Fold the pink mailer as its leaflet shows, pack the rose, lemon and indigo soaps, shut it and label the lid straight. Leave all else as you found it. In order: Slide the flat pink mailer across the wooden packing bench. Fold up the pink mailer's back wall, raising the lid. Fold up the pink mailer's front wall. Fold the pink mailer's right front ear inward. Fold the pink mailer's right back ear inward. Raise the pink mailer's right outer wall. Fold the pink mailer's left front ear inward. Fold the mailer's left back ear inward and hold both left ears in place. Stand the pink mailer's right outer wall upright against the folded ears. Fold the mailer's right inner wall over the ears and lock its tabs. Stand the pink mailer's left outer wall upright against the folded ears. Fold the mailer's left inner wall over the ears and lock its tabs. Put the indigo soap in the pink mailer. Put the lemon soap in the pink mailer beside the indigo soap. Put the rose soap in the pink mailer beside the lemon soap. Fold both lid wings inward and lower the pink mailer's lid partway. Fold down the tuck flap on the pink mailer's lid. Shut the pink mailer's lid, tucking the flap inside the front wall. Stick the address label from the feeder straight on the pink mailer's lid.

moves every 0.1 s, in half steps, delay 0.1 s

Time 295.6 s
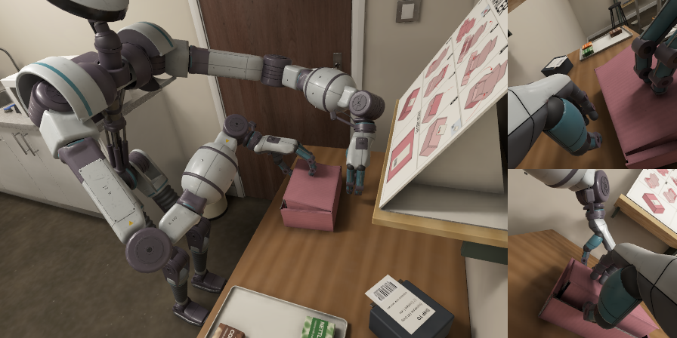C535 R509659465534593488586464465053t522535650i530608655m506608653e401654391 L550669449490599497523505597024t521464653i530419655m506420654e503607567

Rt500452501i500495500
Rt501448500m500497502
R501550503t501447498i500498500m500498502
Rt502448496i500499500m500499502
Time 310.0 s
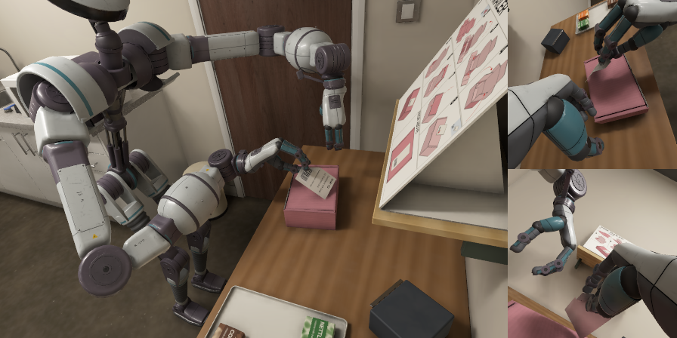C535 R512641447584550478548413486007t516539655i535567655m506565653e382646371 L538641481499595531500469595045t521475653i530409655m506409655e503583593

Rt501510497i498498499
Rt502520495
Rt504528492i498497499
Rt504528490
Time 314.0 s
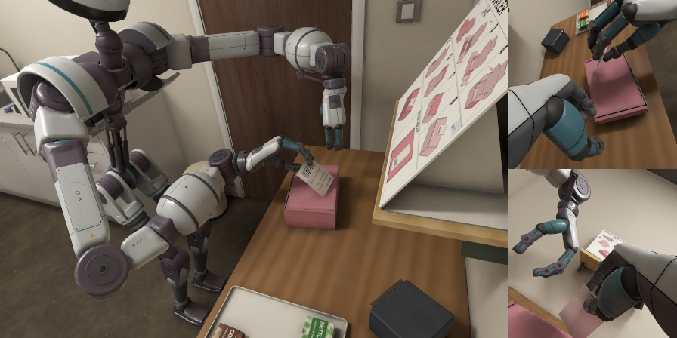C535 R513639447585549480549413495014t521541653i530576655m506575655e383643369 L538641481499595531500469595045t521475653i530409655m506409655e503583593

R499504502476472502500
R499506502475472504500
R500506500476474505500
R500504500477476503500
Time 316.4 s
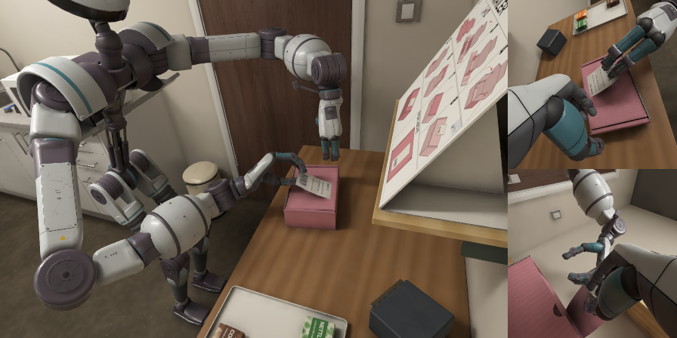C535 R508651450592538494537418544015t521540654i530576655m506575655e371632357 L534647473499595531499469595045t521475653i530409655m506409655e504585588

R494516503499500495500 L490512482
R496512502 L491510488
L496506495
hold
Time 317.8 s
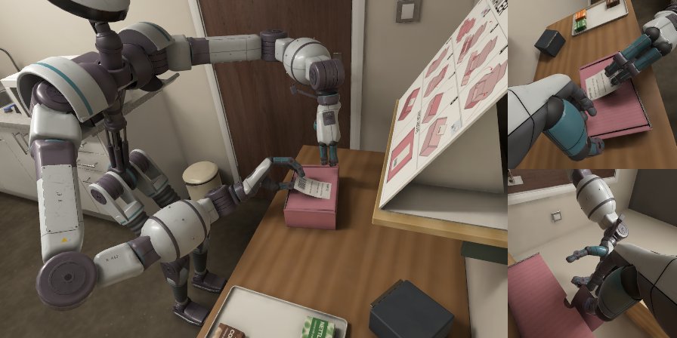C535 R506655450593535494534417544015t522540653i530576655m506575655e369635358 L532649470499595531499469595045t521475653i530409655m506409655e505587585

L473516419
R500500493500498500500t499499500 L476518423e512506435
Rt499499499 L480528435
L484536451
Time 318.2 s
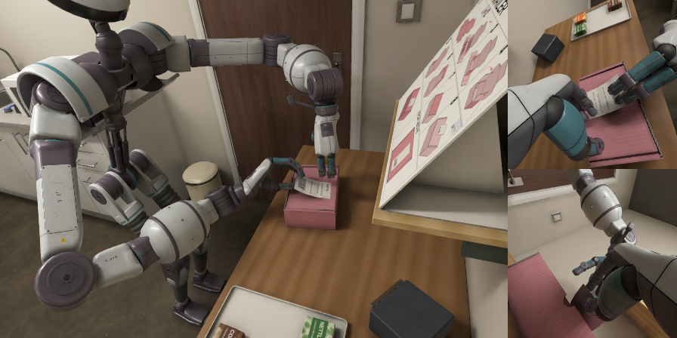C535 R506655450593536495534417545015t522540653i530576655m506575655e369635358 L527652457499595532500468595045t521475653i530409655m506409655e507589574

R500500504500498500500 L490536473
L496526491
R500500500t500501500 L499516502
L500514504
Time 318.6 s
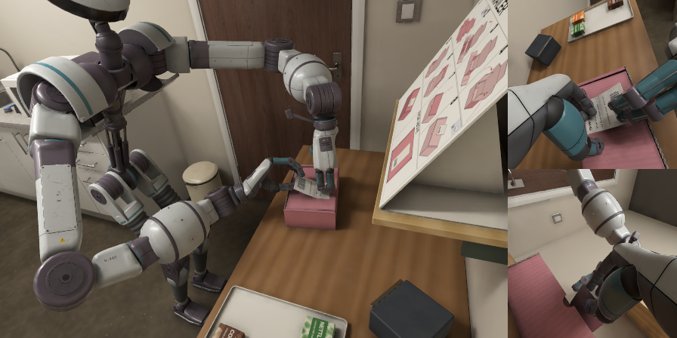C535 R506654450593535496533417545016t521539653i530576655m506575655e369634357 L525658450499595532499468595045t521475653i530409655m506409655e507592567

L500516507i500499500
L502518508
Rt500501501 L502518508
L502516508m500499500
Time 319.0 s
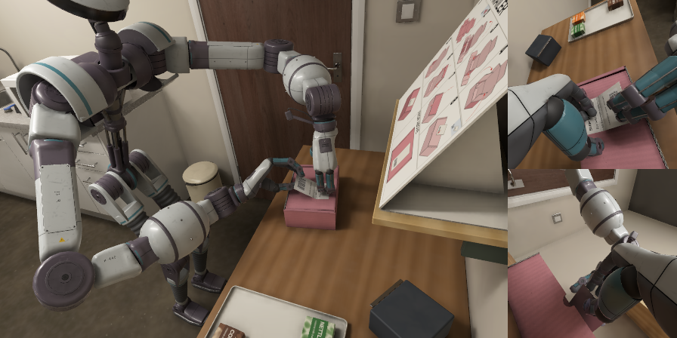C535 R506655450593535496533417545015t521540653i530576655m506575655e369634358 L525659450499595530499470595045t521475653i530410654m506409654e507593568

Li500497501
hold
Li500496501
hold
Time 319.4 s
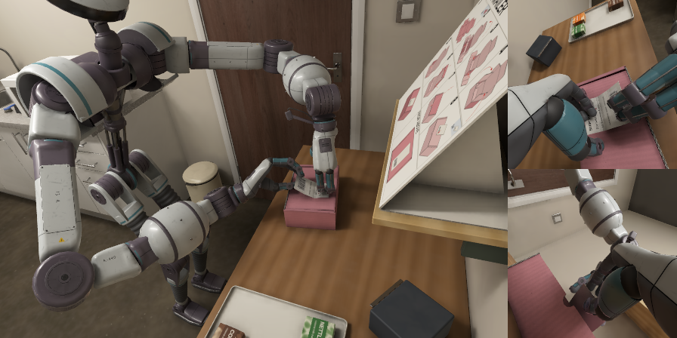C535 R506655450593535496533417545015t521541654i530576655m506575655e369634357 L525659450499596529499471596045t521475653i530410654m506409654e507593568

R504500500
Li500496501m500499501
R504500500
Rt500500499 Li500495501
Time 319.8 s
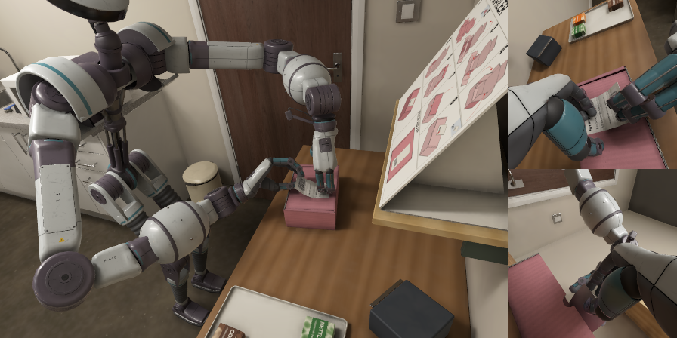C535 R506655450593535496533417545015t521540654i530576655m506575655e369634358 L525659450499596529499471596045t521475653i530410654m506409654e507593569

hold
R503500499
hold
Li500494501
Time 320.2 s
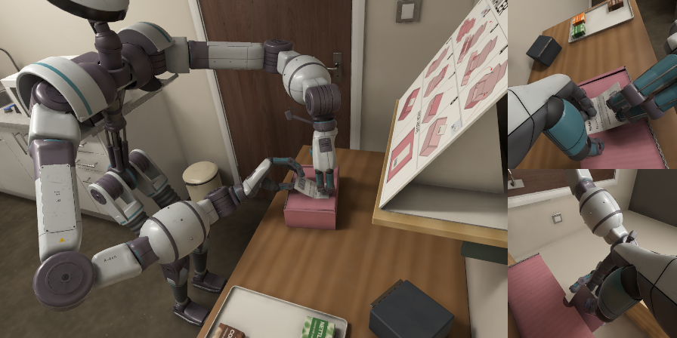C535 R506654450593535496533417545015t521540653i530576655m506575655e369634358 L525659450499596529499471596045t521475653i530410654m506409654e507593569

Rt500498500i500501500m500502500 Li499494502m499498501
R504498500t500494500i500505500m500505500
R505496503t500490500i500507500m500508500
R505496503t500490500m500506500 Li500494501m500499500
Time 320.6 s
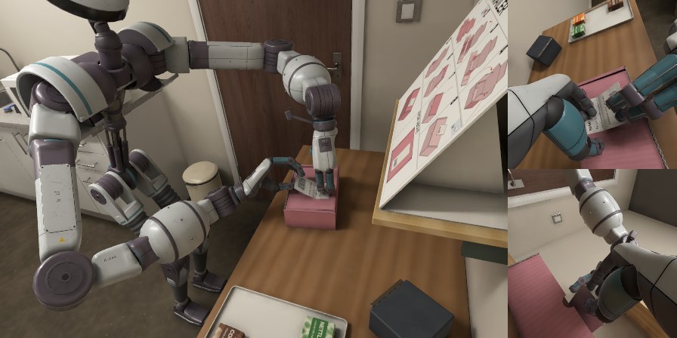C535 R506654450593535496533417545018t522539653i530577655m506577655e369634358 L525659450499596529500471596046t521475653i530410655m505408655e507593569

R503496502t500492500
R504496500t499495500 Li500493501
hold
R497500501
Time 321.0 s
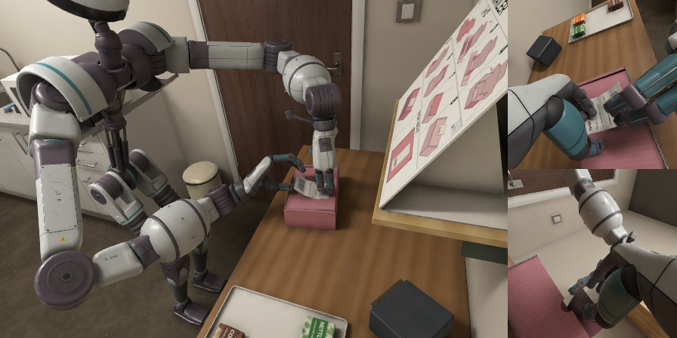C535 R507653451593535496533417545033t523530653i530583655m506583655e370634358 L525659450499596529500471596046t521475653i530410655m505408655e507593569

R490502501t498500501 Li500493500
R486502504
R485502505t500504501e493496496 Lm501500500
R484500504t500504500e493496496 Li500493501
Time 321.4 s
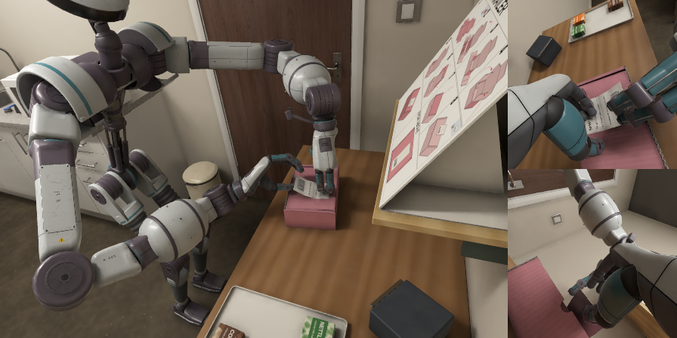C535 R505653451593535496533417545034t521528653i530583655m506583655e368634357 L525659450499596529500471596046t521475653i530409654m505408654e507593569

R484500504e490496497
R481500505e488500497 Li500493501
R481498505e488498497
R479502504t500501500e488500497
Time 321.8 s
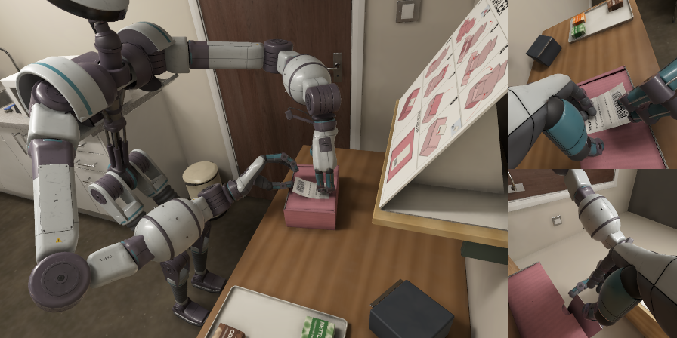C535 R501652452594535496533417545031t521532654i530583655m506583655e367634357 L525659450499596530500470596046t521475653i530409654m506408654e507593569

R482500503e489500498
R488502505e494502499 Lm499500500
Re497500501
Li500492502
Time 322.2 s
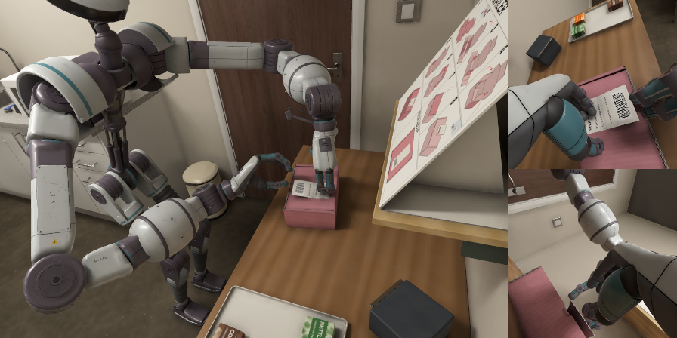C535 R497652453593535496533417545030t521533654i530583655m506583655e364634356 L525659450499596530500470596046t521475653i530409654m506409654e507593569

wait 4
R503502499 Li499492501
hold
R501504498
hold
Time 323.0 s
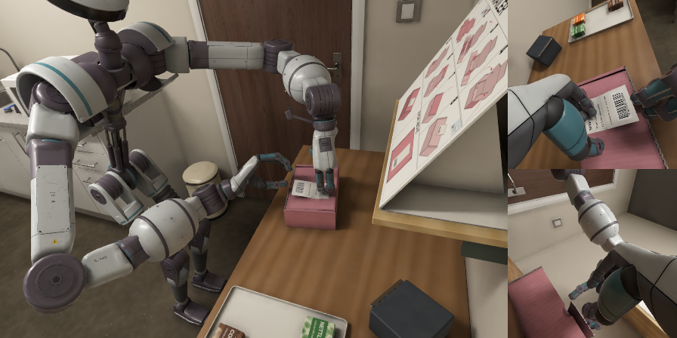C535 R497652453593535496533417545030t521533654i530583655m506583655e364634356 L525659450499596529500471596046t521475653i530409655m505409654e507593569

Li500492501
R495494485t500498500i500502500m500502500 L502514504
R477482461t500495500i500506500m500505500 L500506500
R465470433t500491500i500509500m500509500e442446461 L497496498i500492501
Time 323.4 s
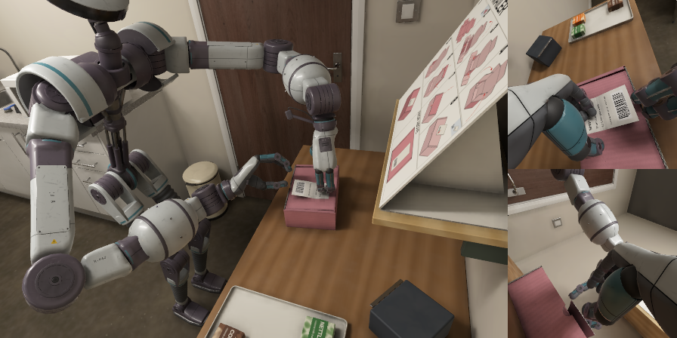C535 R496652453593535496533417545031t521533654i530583655m506584655e363633356 L525659450499596529500471596046t521475653i530409655m505409654e507593569

R467466411t500489500i500511500m500510500e436432455 L492484498
R475466400t500489500i500511500m500511500e435426457 L477480500i500494500
R478468399t500489500i500511500m500511500e434428466 L452488511i500503499e500488516
R480466400t500489500i500511500m500511500e436428471 L444502516i500506499
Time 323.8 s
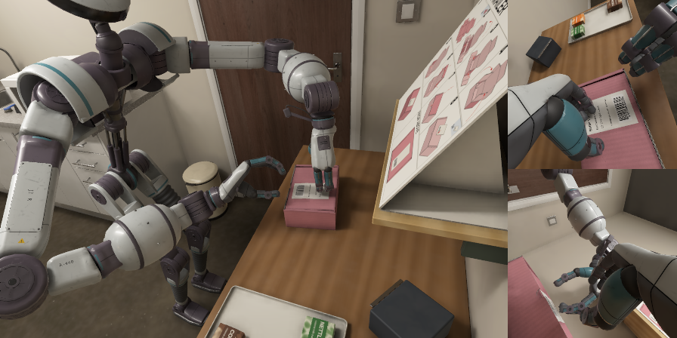C535 R490646436593535496534417545054t521521654i530595655m506595655e350621347 L523656450499595531500469595050t521475653i530401656m505409654e507592569

R480468400t500490500i500509500m500510500e435430476 L465516512i500506499
R483476418e450444482 L490524506i500504500
R492488454 L502524504i500502500
R499500486 L502522504
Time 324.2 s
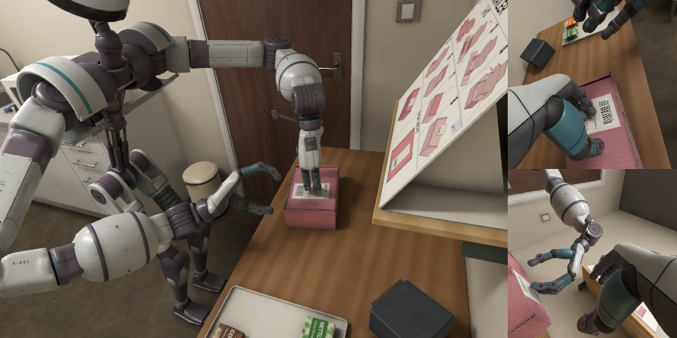C535 R486639417593535496533417545078t521509654i530607655m506608655e338606342 L515658453499595531499469595046t521475653i530408655m505409654e507592571

hold
L501508505
L501502503
L500494500i500498500
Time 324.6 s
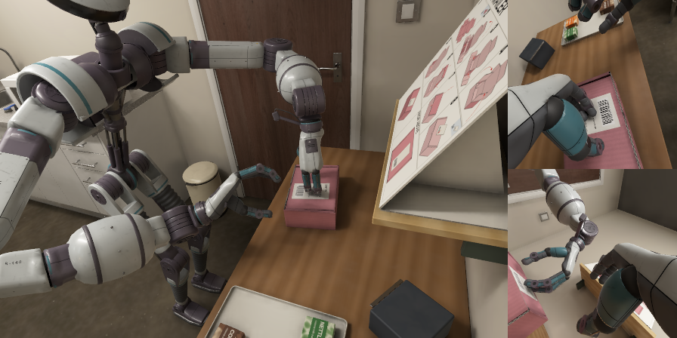C535 R485639415593535496533417545080t521508654i530608655m506608655e337605342 L515659453499595530500470595045t521475653i530410654m505409654e507593572

L496482500
L480478502i500499500
L452486511
L443504515i500501500
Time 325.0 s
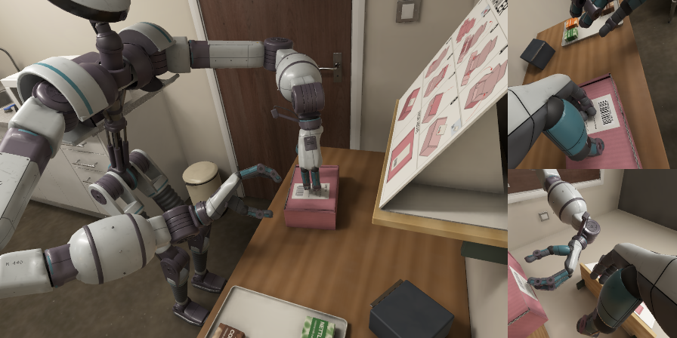C535 R486639415593535496533417545080t521508654i530608655m506608655e337605342 L514656453499595531499469595046t521475653i530408654m505409654e507592572

L463516511
L490522506e498502503
L502524504
L502520504
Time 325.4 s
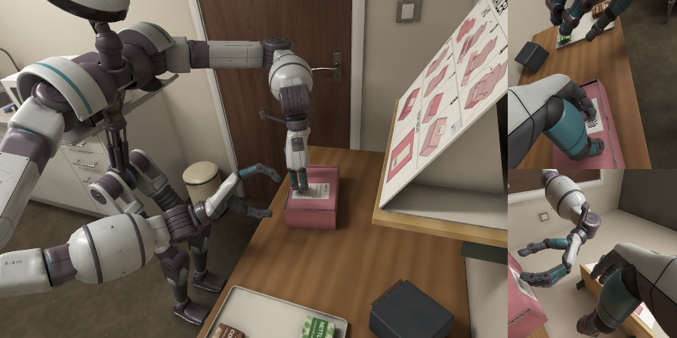C535 R485639415593535496533417545080t521508654i530608655m506608655e337605342 L506658455499595531500469595046t521475653i530409654m505409654e506593575

hold
L500508504
L501502503i500498501m501499500
L500498500
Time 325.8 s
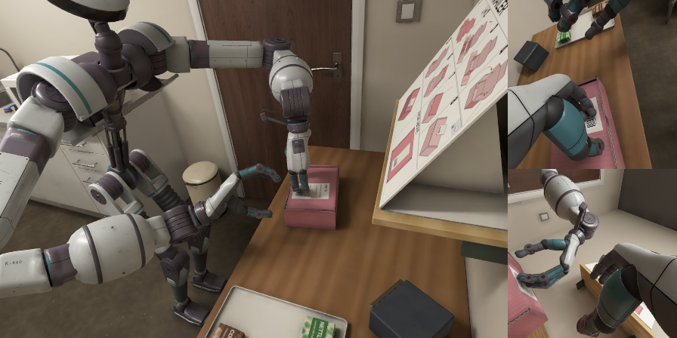C535 R485639415593535496533417545080t521508654i530608655m506608655e337605342 L506660455499595531499469595045t521475653i530410654m505409654e506593575

hold
hold
L500500500i501498500
hold
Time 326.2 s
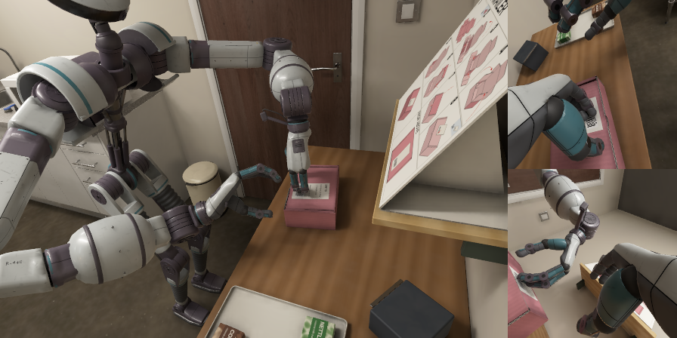C535 R485639415593535496533417545080t521508654i530608655m506608655e337605342 L506659455499595531500469595046t521475653i530409655m506408654e506593575

hold
hold
R497500501
Li499500500
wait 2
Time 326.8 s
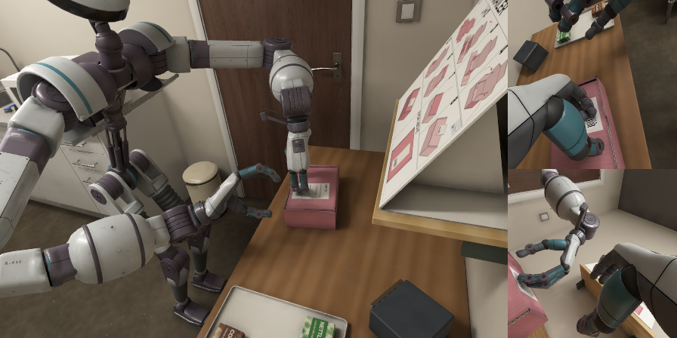C535 R485639415593535496533417545080t521508654i530608655m506608655e337605342 L506659455499595531500469595047t521475653i530408655m506408654e506593575

L503464511t500502500i500499500m500499500
L507432527t500506500i500495500m500495500
L515426553t500509500i500492500m500492500
L519452578t501511500i500490500m500490500e486470571
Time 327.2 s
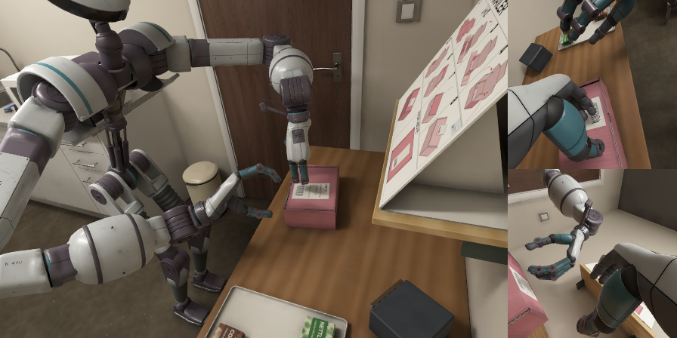C535 R485639415593535496533417545080t521508654i530608655m506608655e337605342 L508650458499595531500469595053t521478653i530405655m506405654e506590577

L524466593t501511500i500489500m500489500e480472586
L528468595t500511500i500489500m500489500e475474585
L526470594t500511500i500490500m500490500e471478585
L526470594t500507500
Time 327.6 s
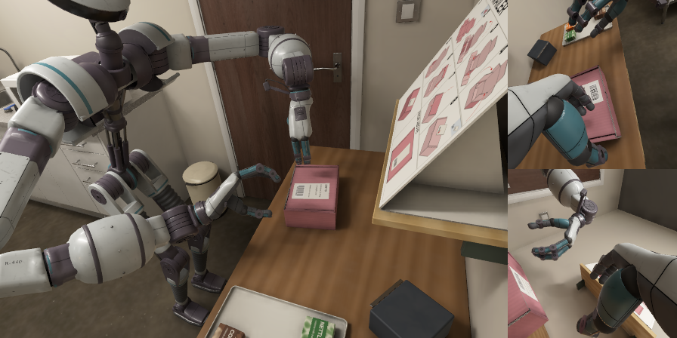C535 R485639415593535496533417545080t521508654i530608655m506608655e337605342 L512643477499595531500469595080t521492653i530391655m506392654e502584594

L526470594
L525472589
L516482556
L506494522
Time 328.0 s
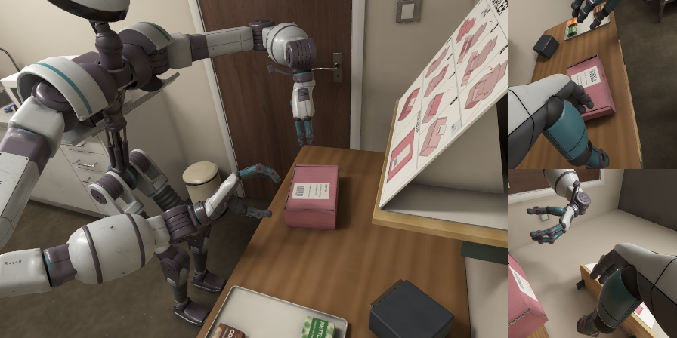C535 R485639415593535496533417545080t521508654i530608655m506608655e337605342 L517637495499595531499469595089t521497653i530387655m506387654e495581610

hold
L500500496
hold
hold
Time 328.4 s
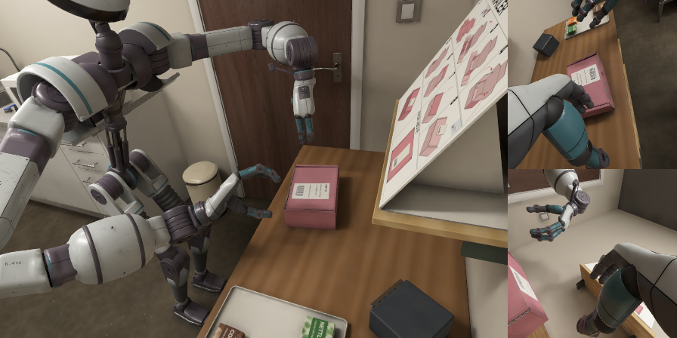C535 R485639415593535496533417545080t521508654i530608655m506608655e337605342 L518637496499595531500469595089t521497653i530387655m506387654e494580612

hold
hold
L501500498500502500500
hold
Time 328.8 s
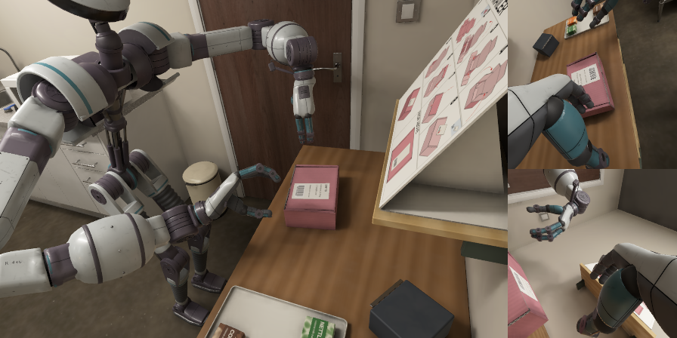C535 R485639415593535496533417545080t521508654i530608655m506608655e337605342 L517637496499595531500469595089t521497653i530387655m506387654e494580612

hold
hold
hold
hold
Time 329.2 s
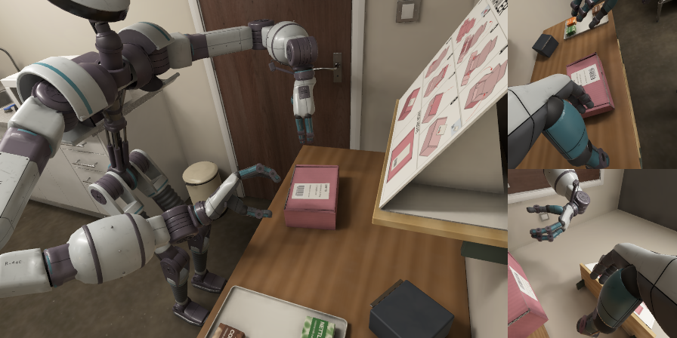C535 R485639415593535496533417545080t521508654i530608655m506608655e337605342 L518637496499595531500469595089t521497653i530387655m506387654e494580612

hold
hold
hold
hold
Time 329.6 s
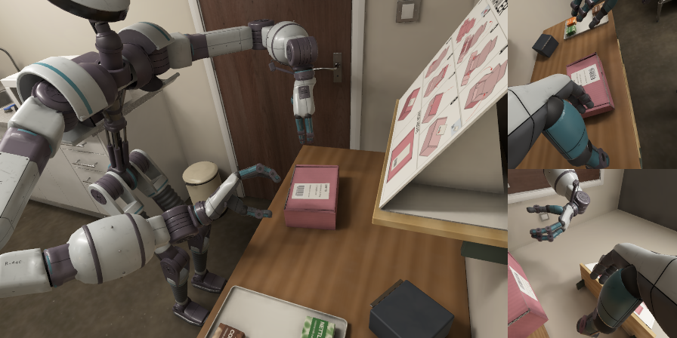C535 R485639415593535496533417545080t521508654i530608655m506608655e337605342 L518637496499595531500469595089t521497653i530387655m506387654e494580612

done
